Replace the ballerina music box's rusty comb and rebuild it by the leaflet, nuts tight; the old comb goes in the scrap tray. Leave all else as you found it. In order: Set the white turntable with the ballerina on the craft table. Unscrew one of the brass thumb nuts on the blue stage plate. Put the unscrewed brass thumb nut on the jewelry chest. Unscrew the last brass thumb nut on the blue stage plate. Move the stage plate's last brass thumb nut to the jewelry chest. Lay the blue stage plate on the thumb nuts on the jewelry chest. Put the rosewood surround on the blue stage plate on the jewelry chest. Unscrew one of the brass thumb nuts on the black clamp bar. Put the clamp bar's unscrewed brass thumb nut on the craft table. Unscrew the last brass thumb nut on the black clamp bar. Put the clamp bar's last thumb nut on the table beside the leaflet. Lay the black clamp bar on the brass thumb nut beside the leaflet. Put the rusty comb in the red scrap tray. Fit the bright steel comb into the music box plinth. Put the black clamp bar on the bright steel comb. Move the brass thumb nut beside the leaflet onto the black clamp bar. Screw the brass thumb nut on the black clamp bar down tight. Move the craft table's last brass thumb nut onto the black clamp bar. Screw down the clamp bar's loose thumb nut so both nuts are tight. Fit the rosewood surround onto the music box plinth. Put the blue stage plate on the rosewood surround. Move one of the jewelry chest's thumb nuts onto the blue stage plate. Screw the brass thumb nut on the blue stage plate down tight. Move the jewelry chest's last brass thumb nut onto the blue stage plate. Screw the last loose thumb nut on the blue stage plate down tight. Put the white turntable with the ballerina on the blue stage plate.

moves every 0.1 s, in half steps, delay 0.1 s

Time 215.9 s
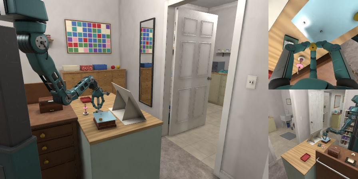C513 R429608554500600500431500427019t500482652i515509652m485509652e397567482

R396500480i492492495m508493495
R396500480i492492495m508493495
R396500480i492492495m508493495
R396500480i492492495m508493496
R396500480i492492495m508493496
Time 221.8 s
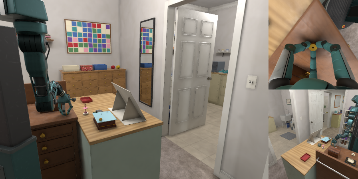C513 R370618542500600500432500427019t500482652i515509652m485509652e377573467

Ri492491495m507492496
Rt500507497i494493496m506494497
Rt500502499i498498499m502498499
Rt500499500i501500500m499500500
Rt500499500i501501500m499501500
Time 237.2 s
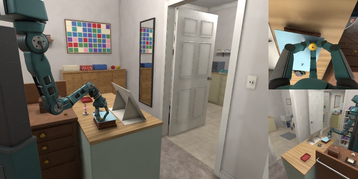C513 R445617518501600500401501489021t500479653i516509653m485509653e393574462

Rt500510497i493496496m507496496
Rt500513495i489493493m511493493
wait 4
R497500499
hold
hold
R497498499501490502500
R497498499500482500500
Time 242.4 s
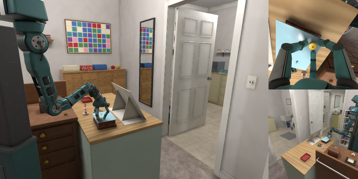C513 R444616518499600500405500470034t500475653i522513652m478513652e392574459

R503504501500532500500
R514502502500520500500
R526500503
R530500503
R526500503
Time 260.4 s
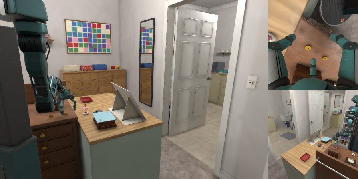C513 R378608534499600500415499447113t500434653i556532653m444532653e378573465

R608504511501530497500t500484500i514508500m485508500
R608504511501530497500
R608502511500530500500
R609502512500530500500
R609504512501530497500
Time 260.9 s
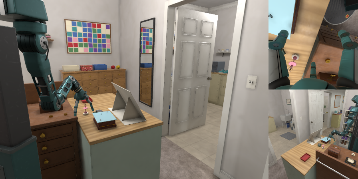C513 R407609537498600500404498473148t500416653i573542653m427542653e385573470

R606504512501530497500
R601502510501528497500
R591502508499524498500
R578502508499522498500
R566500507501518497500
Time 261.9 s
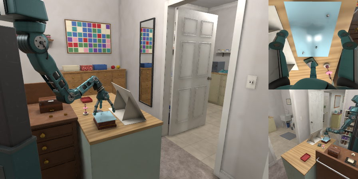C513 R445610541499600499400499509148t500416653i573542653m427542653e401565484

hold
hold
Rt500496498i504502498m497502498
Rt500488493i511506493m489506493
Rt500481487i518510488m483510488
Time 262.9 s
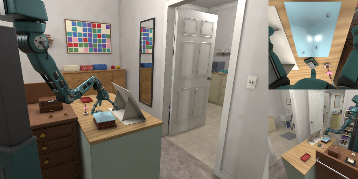C513 R445610541500600499400500509148t500392636i594554638m406554638e401565484

R500514500t500506505i497498502m503498502
R500528500t500507506i495497503m505497503
R500538500m505497503
R500542500t500503503i495497503m504498503
R499540498t500502501m503498502
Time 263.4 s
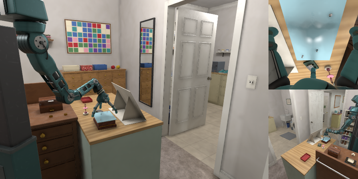C513 R445616541500600499400500509148t500398641i590552640m411551641e400566484

R500534500t500501501i498499501m501499501
R500526500
R498518501
R498510501
R500504500
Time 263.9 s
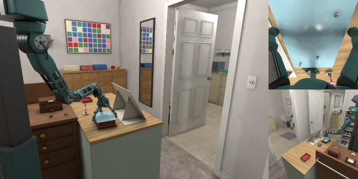C513 R445624541500600499400500509148t500399642i587550641m413551642e400566483

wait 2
Rt500503502i498499501m503498502
Rt500505504i496498503m505497504
Rt500505504
Rt500505503i497498503m504498503
Rt500505503i497498503m504498503
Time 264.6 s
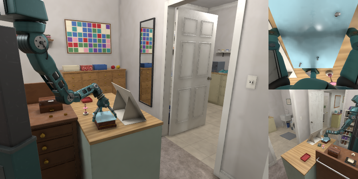C513 R445624541500600499400500509148t500403645i585549643m416548645e400566483

Rm504498503
Rt500498499i497498503m504498503
Ri496498503m504498503
Ri496498503m500500499
Rt500502501i498499501m502499501
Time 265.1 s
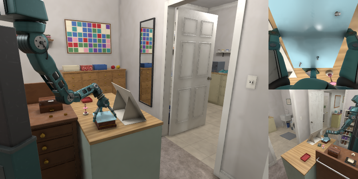C513 R445624541500600500400500509148t500404646i581547647m421546649e400566483

Rt500506503i494497503m506496503
Rt500510504i490494504m511494505
Rt500510504i488493505m512493505
Rt500508503
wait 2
R499496498m509495504
R499492498
R502486499
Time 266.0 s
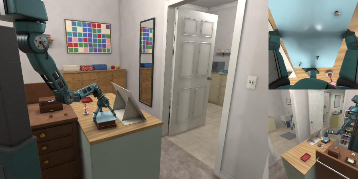C513 R445624541500600499400500509148t500408647i578545649m424544649e400566483

R502480499
R502476499
R499474498
R499462498
R493452499500496500500i489493505m508496503
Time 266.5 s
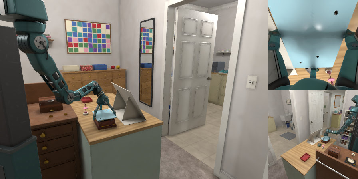C513 R445619541500600499400500509148t500408647i578545649m425544650e400566483

R464456500500482500500
R432472498500466500500
R412486495500456500500
R405494494501454502500i489493505m506497503
R405498494501454502500
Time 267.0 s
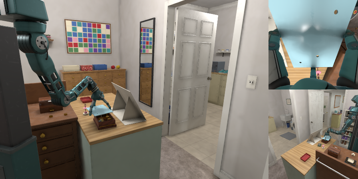C513 R433610540500600500401500487148t500407647i578545649m425543650e394569478

R405500494500452500500
R405500494498452501500
R405500494499452503500
R405500494501452502500
R405500494501454502500
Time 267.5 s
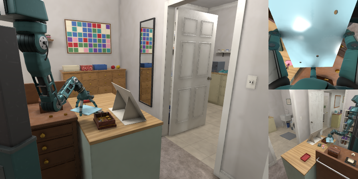C513 R407610539500600499416500446148t500407647i578545649m425543650e386573467

R405498494501454502500t501508503i489492504m507497502
R405498494499452503500t501508503i489492504m506497502
R406500496499452503500t501508503i490492504m506497502
R406500496501454502500t501508504i490492505
R405500494501454502500t501508504i490492505m506498503
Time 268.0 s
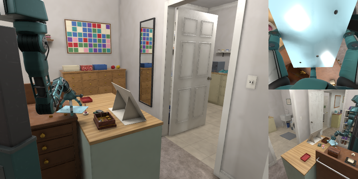C513 R381610537500600500448500415148t500407647i577544649m425543650e382574461

R405498494501454502500t501508504i490492505
R414500494500458500500t501509503i490492505m506498502
R427506496500464500500t501509503i490492505m506497502
R454522498499476503500t501509503i489491505m506497502
R481534498499490503500t501508503i489491505m505498502
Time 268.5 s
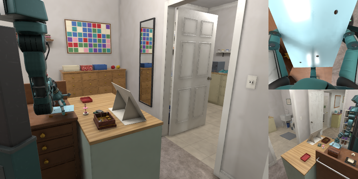C513 R357610536501600500486500401148t500408647i578545649m425543650e378574461

R497532499t501508504i489491505m505498502
R502524499t501508504i489491505m505498502
R503518501t501508504i489491505m505498502
R500514500t501509503i489491505m505498502
Rt501509503i489491505m505498502
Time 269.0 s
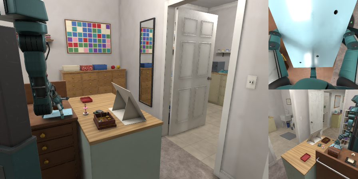C513 R355618536500600499490499400148t500407647i577545649m425543650e379575459

Rt501509503i489491505m505498502
Rt501508504i489491505m505498502
Rt501508504i489491505m505498502
Rt501508504i489490505m504498502
Rt501509504i489490505m504498502
R500500500t501507503i492493504m503499501
Rt500502501i497498502m501499501
Rt500499500i501500500m500500501
Rt500499499i501501499m499500500
Rt500498499i501501499m499501500
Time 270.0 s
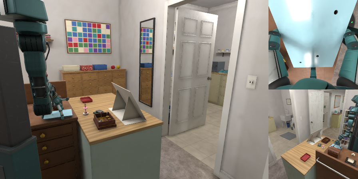C513 R355619536500600500490500401148t500406647i579545648m423544650e379575459

Rt500498498i502501498m498501499
Rt500495496i505503496m495503497
Rt500492494i510506493m489507491
Rt500495496i507504494
Rt500499499i504502497m494504494
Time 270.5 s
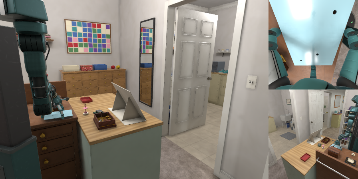C513 R355619536500600500490500401148t500400643i584548644m418547647e379575459

Rm498501498
hold
hold
hold
R500474500t500505504i496497504m504498504
R505450502500502500500
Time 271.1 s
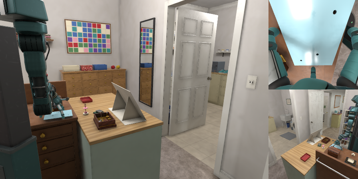C513 R355618535500600500490500401148t500399642i588551641m412551642e379575459

R530444503500514500500i495497504m505497504
R560454504500528500500t500504502i495497503m505497503
R583474505500540500500t500502501i495497503m506497503
R597494505500548500500t500500501i498499501m502499501
R603502504497552499500t500499500i499499501m501499501
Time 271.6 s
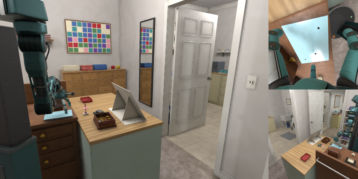C513 R369607537499600500467500406148t500406646i581546647m420546647e380574461

R602504507497552499500t500504502i495497503m506497503
R602504507499552498500t500502501i500500501m500500501
R602504507501550497500i501501500m499501500
R602502507501550497500
R602502507499552498500
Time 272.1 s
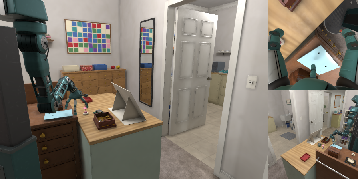C513 R396608538499600500427499432148t500407647i580546648m420546648e383574464

R602504507499552498500
R602504507499550498500
R600502508499550498500
R597502507499548498500
R588502505499542498500
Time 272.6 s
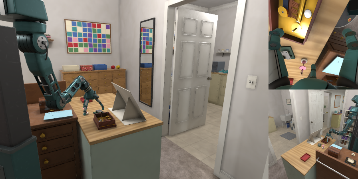C513 R424609540499600500404499473148t500407647i580546648m420546648e390571473

R576502504501538497500
R564502504501532497500
R553500503499526498500
R539500503499520498500
R528500502499516498500
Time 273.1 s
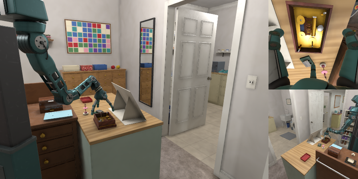C513 R442610541499600500400499504148t500407647i580546648m420546648e399567482

R516500501
hold
hold
hold
hold
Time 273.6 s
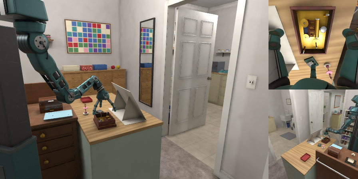C513 R445610541500600500400500509148t500407647i580546648m420546648e401565484

hold
hold
R500514500
R500530500
R500540500
R501544502
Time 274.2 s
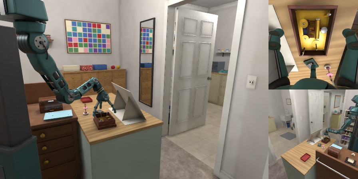C513 R445614541500600499400500509148t500407647i580546648m420546648e400566484

R500542500
R498536501
R498528501
R500520500
R500512500
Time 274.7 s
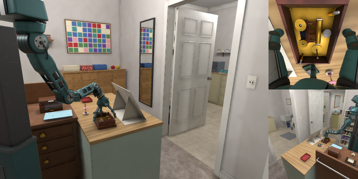C513 R445623542500600499400500509148t500407647i580546648m420546648e400566483

R500504500
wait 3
Rt500503502i497498502m503498502
Rt500505503i495497503m505497503
Rt500505503i495497503m505497503
Rt500504502i495497503m504497503
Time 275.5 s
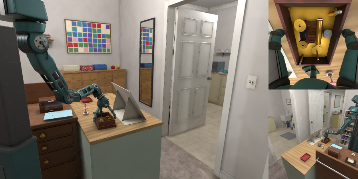C513 R445624542500600500400500509148t500409649i578545649m422545649e400566483

Rm504498502
Rt500502502i496498502m504498502
Rt500503502i497498501m504498501
Rt500504501i495497500m505497500
Rt500506500
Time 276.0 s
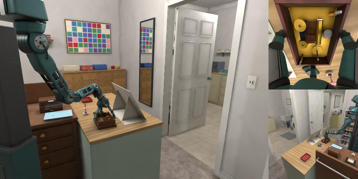C513 R445624542500600500400500509148t500414652i572542652m428542652e400566483

Ri498499500m504498500
Rt500499500i501501500m505497500
Rt500499501i498499501m501499501
Rt500506502i491495503m506497502
Rt500512503i485491504m511494503
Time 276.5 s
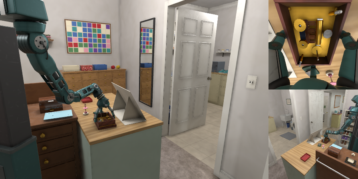C513 R445624542500600500400500509145t500416652i570541652m433539652e400566483

Rt500515503i482489504m516490503
hold
Rm515491503
Ri483489504
Ri483489504
hold
R499494498
R499488498
R500482500
R502476499i483489504m514491503
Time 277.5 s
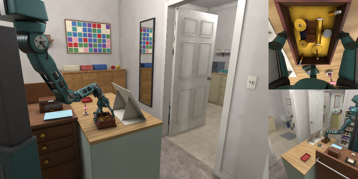C513 R445623542500600500400500509140t500419653i569540652m435538653e400566483

R500462500i483488504m511492502
R500446500i483488504m508494501
R494426501500496500500i483487504m506495501
R482416500500490500500i483487504m506495501
R452434497500476500500t501512503i483487504m506495501
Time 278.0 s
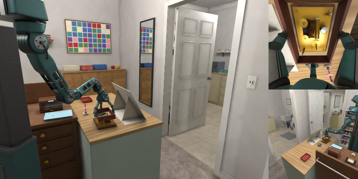C513 R444611542500600500400500508136t500420653i569540652m439535654e400566484

R423462494500464500500t501512503i484486504m506495501
R407486493498456501500t501512503i484486504m506495501
R403496493498452501500t501513503i484485504m505495501
R405500494500452500500t501513503i484485504m505495501
R405500494501454502500t501513503i484484504m505495501
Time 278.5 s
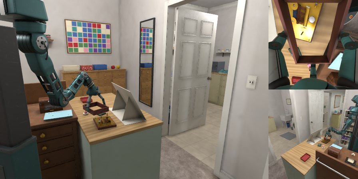C513 R425601540500600500403500475136t500419653i569540652m439535654e392570477

R405500494499454503500t501513503i484484504m505495501
R405500494499454503500t501513503i485484504m505495501
R405500494501454502500t501513503i485484504m504495501
R405500494501454502500t501513503i485483504m504496501
R405500494500454500500t502513503i485483504m503496501
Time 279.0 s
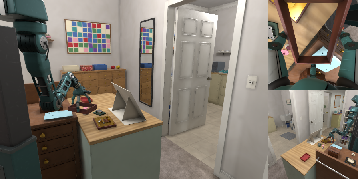C513 R399601539500600500423500436136t500420653i569540652m439535654e384573468

R405498494500454500500t502513503i485483503m503496500
R405498494499454503500t502513503i485483503m503496500
R406500496499454503500t502513503i485483503m503496500
R406500496501452502500t502513503i485483504m503496501
R407500493501454502500t502513503i485483504m503496501
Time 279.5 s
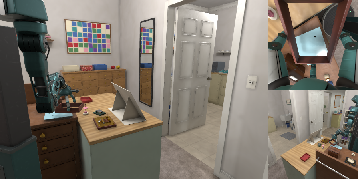C513 R373601537500600500457500410137t500420653i568540652m439535654e380574464

R416504493501460502500t502513503i485483504m502496501
R428510496500466500500t502513503i485483504m502496501
R459522498498478501500t502513503i485483504m502496501
R485534501t502513503i485483504m502496501
R500534500t502513503i484483504m502496501
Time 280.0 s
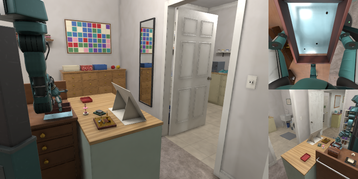C513 R353604536501600500491500400137t500420653i568540652m439535654e376574464

R502524499t502513503i484483504m502496500
R502518499t502513503i484483504m502496500
R500514500t502513503i484483504m502496500
Rt502513503i484483504m502496501
Rt502513503i484483504m502496501
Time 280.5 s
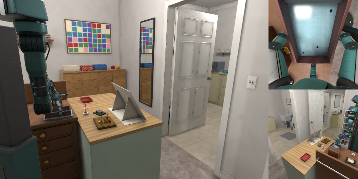C513 R353611536500600499491499400137t500420653i568540652m439535654e377574461

Rt502513503i484483504m501496501
Rt502513503i484483504m501495501
Rt502513503i484483504m501495500
Rt502513503i484483504m501495500
R500500500t502510503i487489504m501497501
Rt501503501i496496502m500499501
Rt500499500i501500500m499500500
Rt500499500m499501500
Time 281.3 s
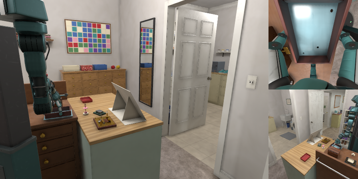C513 R353611536500600500491500400140t500418652i570541652m438536654e377574461

Rt500498500i501501500m498501500
Rt500498500i501501500m497502500
Rt500495499i504502500m493504500
Rt500490496i508505497m487507496
Rt500490494i509505495m486508493
Rt500495496
Rm494504496
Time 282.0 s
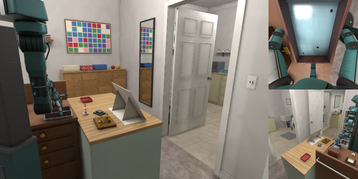C513 R353611536500600500491500400148t500407648i579546649m424544650e377574461

Ri501501499
hold
hold
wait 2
R500472500t500507504i496498503m504498503
R504446500500504500500t500512506i491495506m509495505
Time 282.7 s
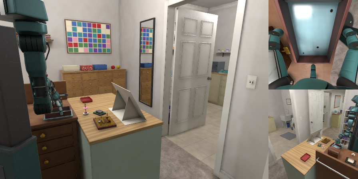C513 R353610536500600499491499400148t500407647i581547647m420546647e377574461

R528442497500520500500t500512505i490494505m510494505
R554458495500538500500t500508502i490494503m510494503
R570476496500548500500t500504500i491495501m508495501
R577492497500554500500t500502500i490494500m510494500
R577500497499556498500t500503500i490494500m510494500
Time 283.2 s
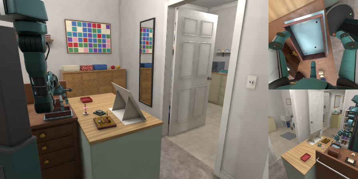C513 R365599535499600500463500407138t500421652i567538653m434538653e378574464

R576500495499556498500t500507500i490494500m510494500
R576500495499554498500t500510500i490494500m510494500
R577500497499554498500t500510500i489494500m510494500
R577500497499554498500t500509500i490494500m510494500
R577500497499554498500t500508500i490494500m510494500
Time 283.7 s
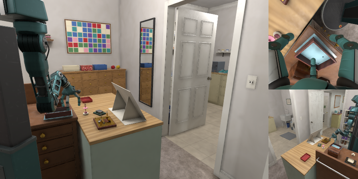C513 R386599534499600500421500438106t500433653i551529652m449529653e381574465

R576500495499556498500t500508500i489494500m510494500
R576500495500556500500t500509500i490494500m510494500
R575500498500554500500t500510500i490494500m510494500
R577500497499554498500t500510500i490494500m510494500
R577500497499552498500t500510500i490494500m511494500
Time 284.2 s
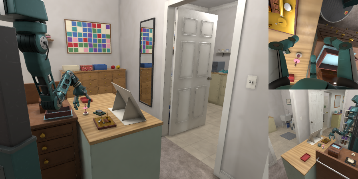C513 R406599533499600501401499485075t500446653i536521653m464521653e385572471

R576500495499550498500t500512500i489494500m511494500
R576500495501544497500t500512500i490494500m510494500
R576500495503536496500t500512500i495497500m505497500
R576500495504534496500t500513500i496498500m504498500
R576500495504534496500t500512500
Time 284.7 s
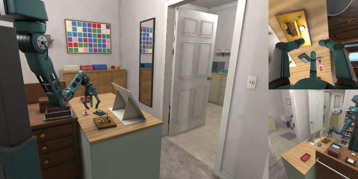C513 R427600532501600502404500527043t500464653i523513653m477513653e392570478

R574500496503534496500t500503499i494497498m506497498
R574500496503534496500t500502500i499500500m501500500
R574500496504534498500t500502500
R574502496504534498500t500504500
R565514496502536499500
